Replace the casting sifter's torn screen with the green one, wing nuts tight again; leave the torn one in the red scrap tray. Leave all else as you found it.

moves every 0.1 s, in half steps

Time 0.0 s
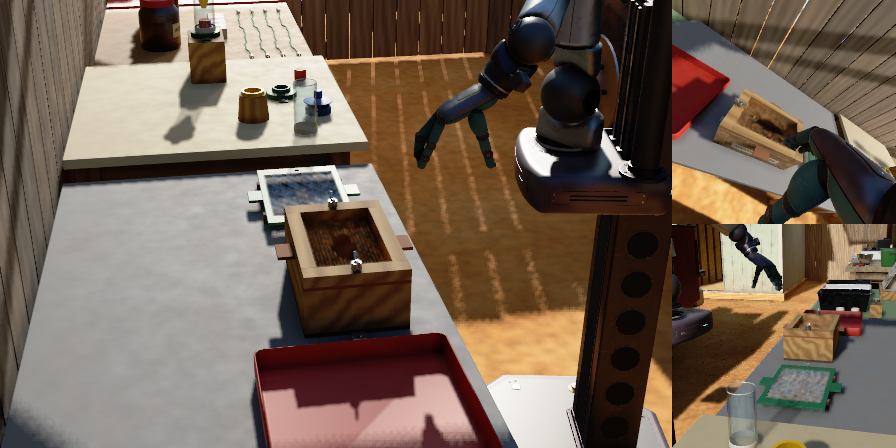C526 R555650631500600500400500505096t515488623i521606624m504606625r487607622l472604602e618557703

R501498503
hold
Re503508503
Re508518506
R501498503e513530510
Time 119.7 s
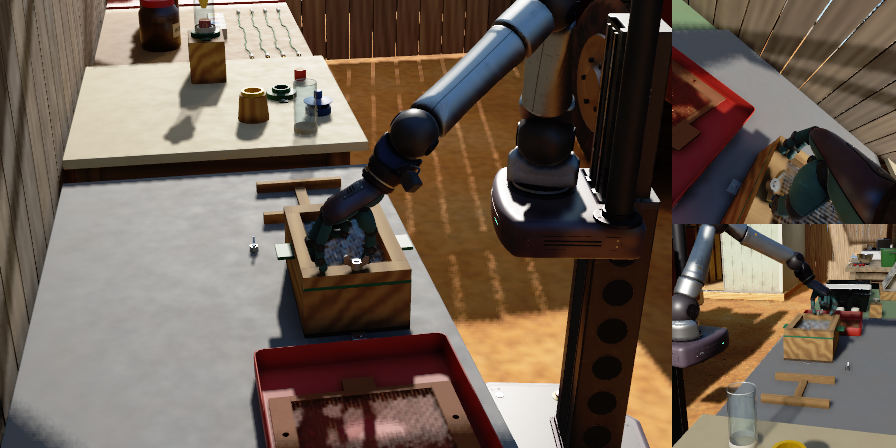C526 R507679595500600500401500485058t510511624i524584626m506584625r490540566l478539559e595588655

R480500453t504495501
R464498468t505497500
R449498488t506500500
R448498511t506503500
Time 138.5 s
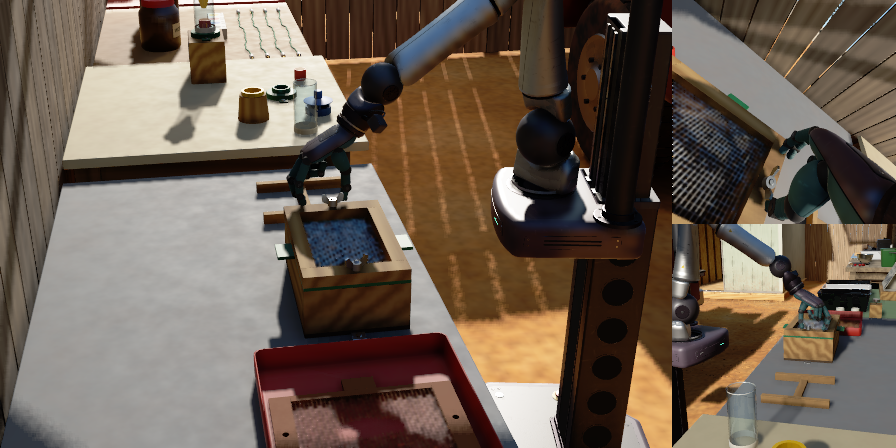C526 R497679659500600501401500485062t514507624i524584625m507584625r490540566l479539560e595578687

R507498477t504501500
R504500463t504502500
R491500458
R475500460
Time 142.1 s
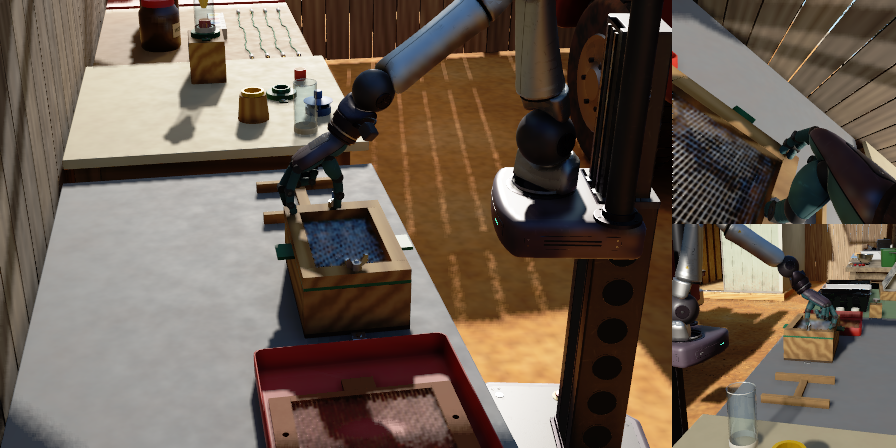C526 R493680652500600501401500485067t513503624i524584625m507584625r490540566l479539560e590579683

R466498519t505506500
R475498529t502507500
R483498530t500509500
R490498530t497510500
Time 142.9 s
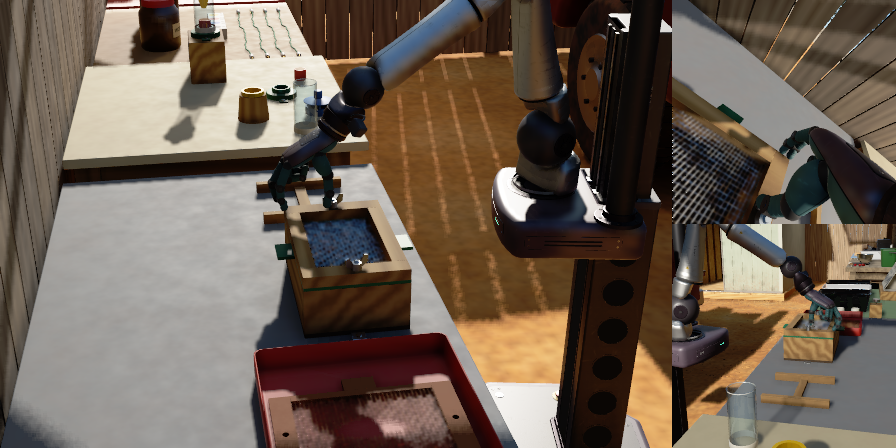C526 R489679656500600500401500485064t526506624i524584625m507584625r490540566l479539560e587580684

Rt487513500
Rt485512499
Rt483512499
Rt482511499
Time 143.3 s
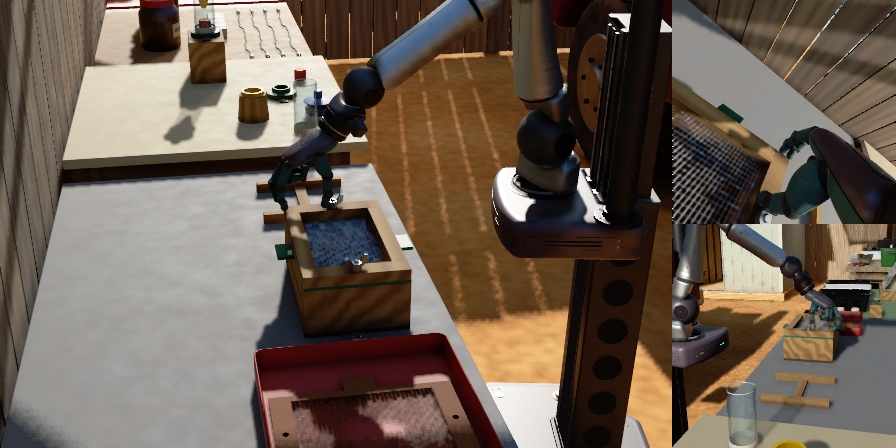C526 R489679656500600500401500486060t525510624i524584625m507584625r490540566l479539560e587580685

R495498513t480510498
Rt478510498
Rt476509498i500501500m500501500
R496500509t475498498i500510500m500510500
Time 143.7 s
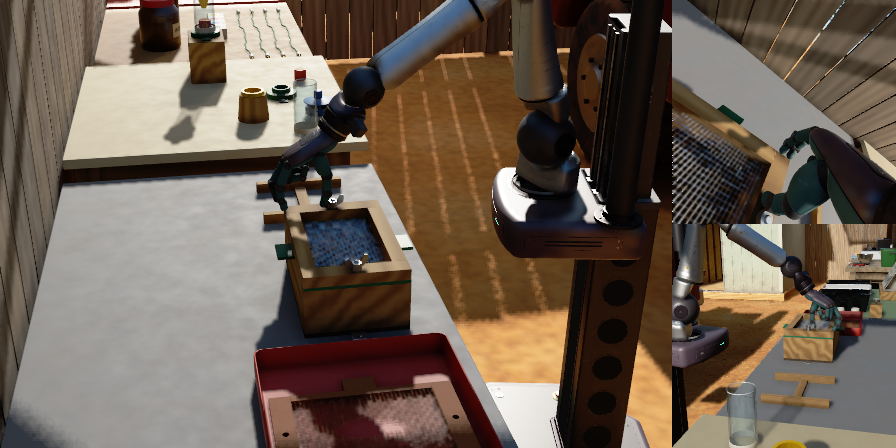C526 R489679655500600500401500486060t520510625i524585625m507585625r490540566l479539560e587580684

R500500500t475496498
R506500490t475495497
R515498485t476495496
R521496485t479494496
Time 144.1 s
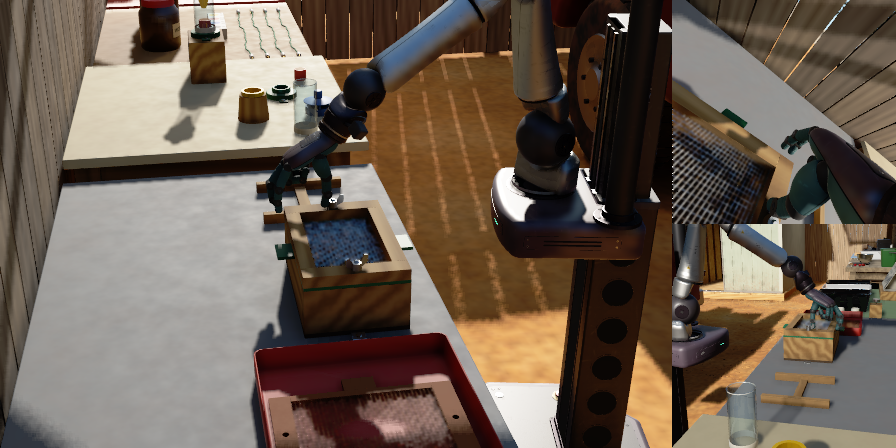C526 R489679652500600500401500486071t509508625i524594625m507594625r490540566l479539560e587580683

R524490488t483492496
R522478494t487490496
R518466499t489488496
R516448504t492485497
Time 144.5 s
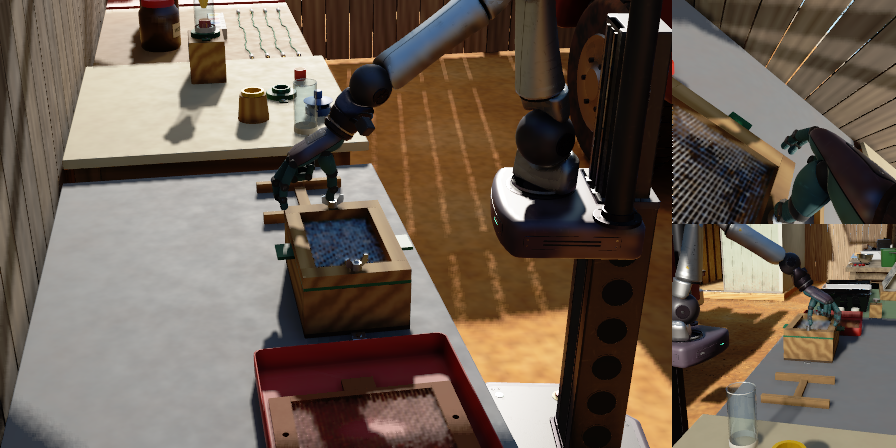C526 R492676651500600500401500485076t497503622i524594625m507594625r490540566l479539560e590579684

R516428504t497485498
R524410505t515498502
R540398508t518503503
R553396509t515505502
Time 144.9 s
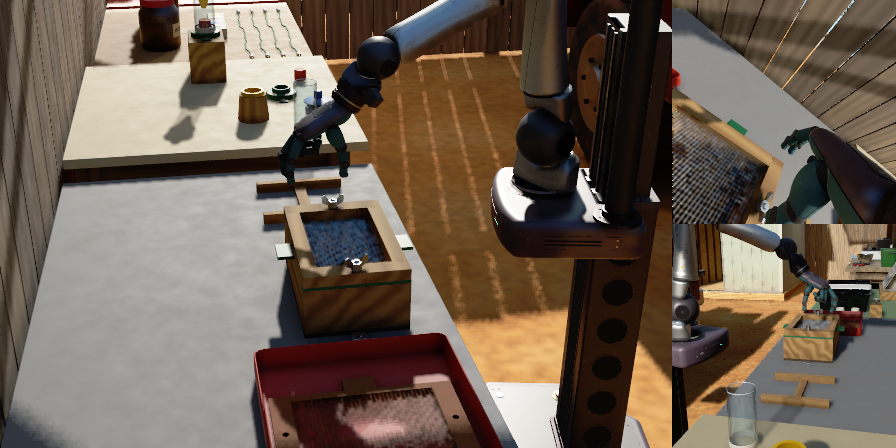C526 R496662652500600500401500485082t511497624i524594625m507594625r490540566l479539560e597577689

R556402510
R551418508
R540438508
R527460507
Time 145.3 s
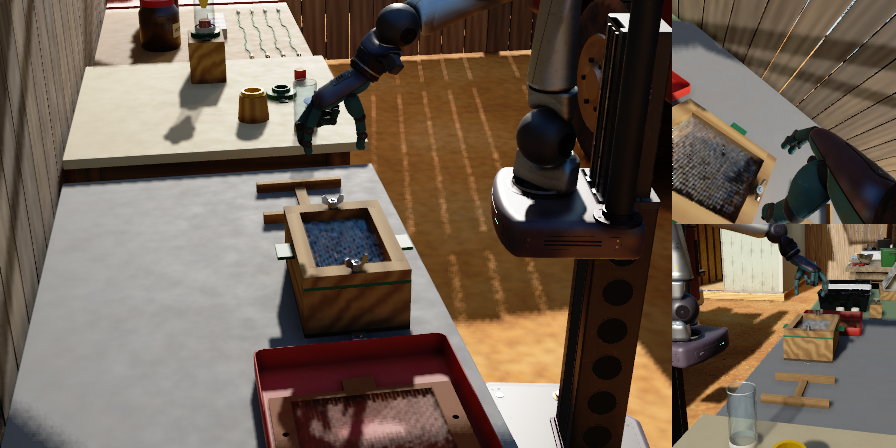C526 R504650652499600500401500485080t515500624i524594625m507594625r490540566l479539560e608576696

R516478504
hold
hold
hold
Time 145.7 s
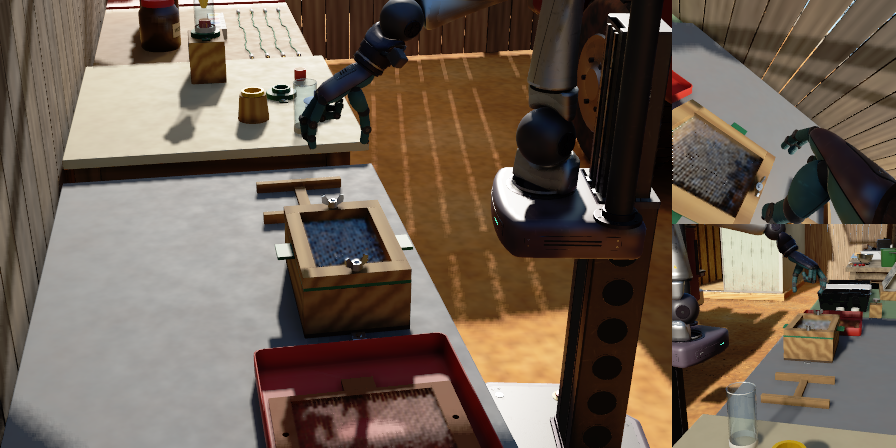C526 R505648653500600500401500485080t515500624i524594625m507594625r490540566l479539560e609576697

hold
hold
hold
hold
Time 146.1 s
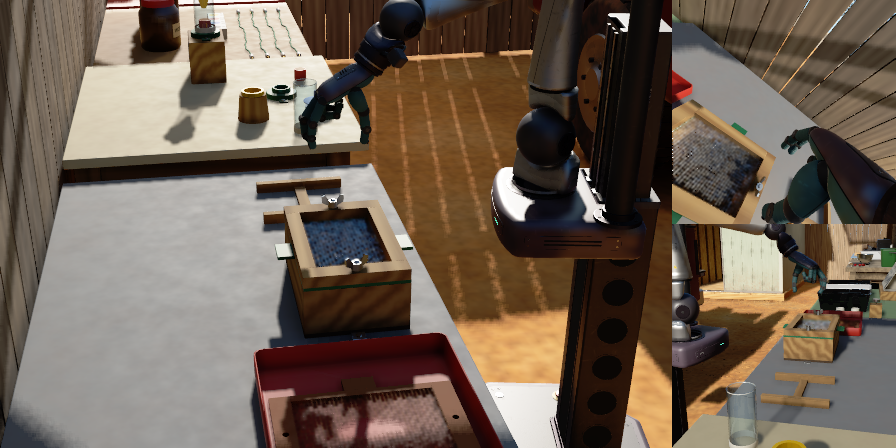C526 R505648653500600500401500485080t515500624i524594625m507594625r490540566l479539560e609576697

hold
hold
hold
hold
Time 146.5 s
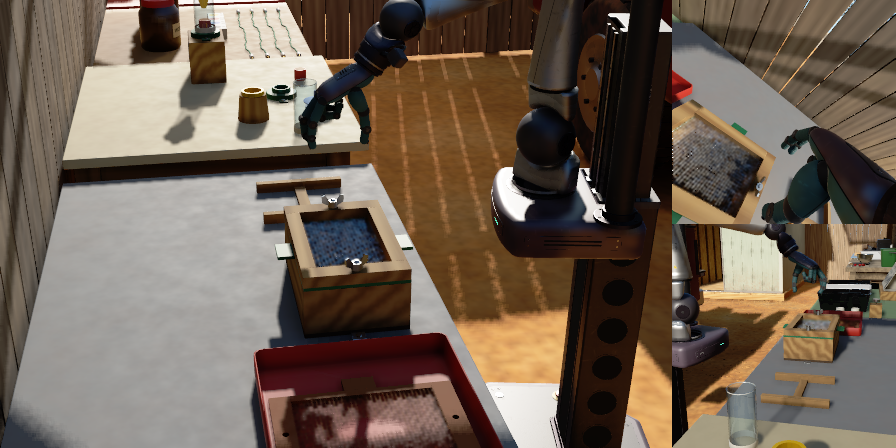C526 R505648653500600500401500485080t515500624i524594625m507594625r490540566l479539560e609576697

done
